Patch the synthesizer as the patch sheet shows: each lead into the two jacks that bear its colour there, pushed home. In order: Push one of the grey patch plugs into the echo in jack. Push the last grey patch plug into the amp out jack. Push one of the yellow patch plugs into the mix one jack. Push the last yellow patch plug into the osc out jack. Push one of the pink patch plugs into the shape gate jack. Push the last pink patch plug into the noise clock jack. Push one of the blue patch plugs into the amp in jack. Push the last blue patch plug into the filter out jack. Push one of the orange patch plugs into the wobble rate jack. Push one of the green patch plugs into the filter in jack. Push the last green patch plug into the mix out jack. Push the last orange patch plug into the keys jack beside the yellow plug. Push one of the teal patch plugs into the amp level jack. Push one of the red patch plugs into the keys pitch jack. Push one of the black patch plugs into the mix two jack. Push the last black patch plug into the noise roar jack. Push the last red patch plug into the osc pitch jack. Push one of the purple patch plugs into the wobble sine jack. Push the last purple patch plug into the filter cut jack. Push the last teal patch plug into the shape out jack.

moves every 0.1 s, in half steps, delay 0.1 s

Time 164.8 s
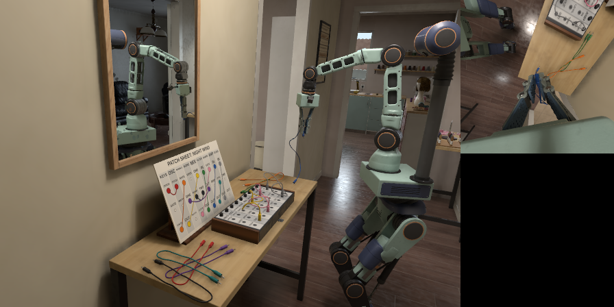C516 R595587650498600508403501475011e673489613

R459574450515468506500
R452568445516466508500
R445566442517466511500
R441560441517466511500
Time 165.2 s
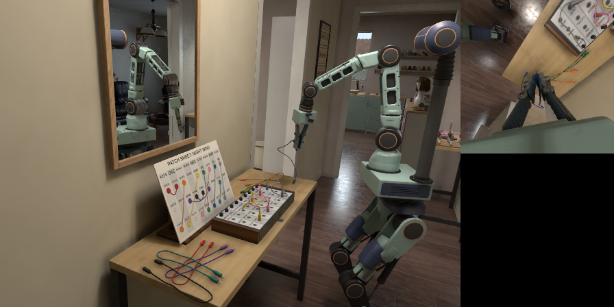C516 R585602639490598520413501451011e667490613

R439554440517468513500e456510509
R435548441516468515500
R433546440516468515500
R431544439514468514500
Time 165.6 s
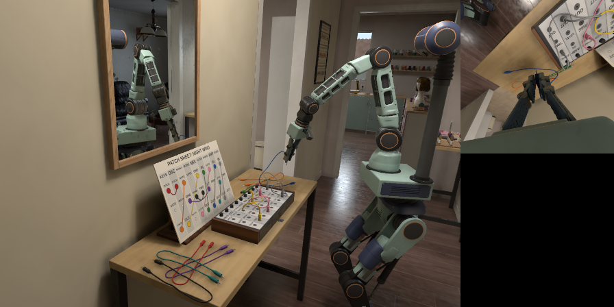C516 R571614626475593527427501432011e656493614

R427542438513468516500
R425540439513468518500
R427538440513470518500
R438540450511474515500
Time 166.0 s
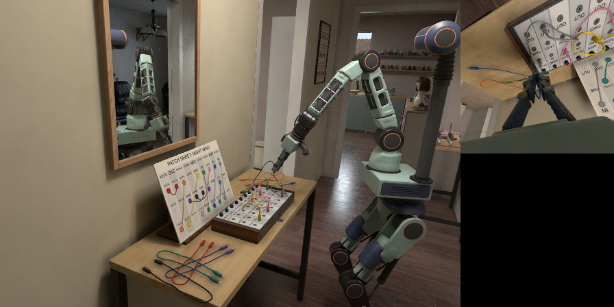C516 R556623612459587528445501416011e642498610

R450544462510480512500
R470548482505488508500
R485550494
R495540502
